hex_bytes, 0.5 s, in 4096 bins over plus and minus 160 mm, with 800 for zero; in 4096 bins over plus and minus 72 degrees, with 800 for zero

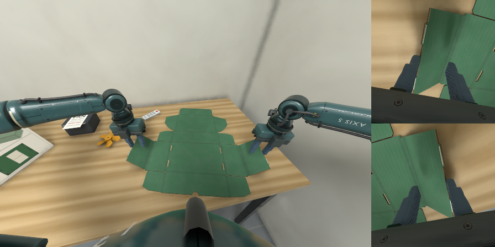R 294 404 311, -10 99 1, 99 10 -8, 42. L -205 404 345, 10 100 -1, 99 -10 -5, 42. Base. Head 4 40. Camera 473, 0 64 76, 100 0 0

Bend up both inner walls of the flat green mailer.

9099237F47FB8077FDA379086E27F580A8017FDA38800800800800800
